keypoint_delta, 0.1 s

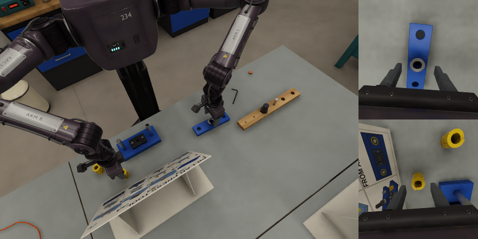R -309 778 255, 0 100 0, -50 0 86, 52. L 79 796 495, 0 100 0, -46 0 89, 69. Base. Camera 856, -7 85 53, 100 9 0

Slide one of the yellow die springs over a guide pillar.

R500507499 L500500500 B500500500
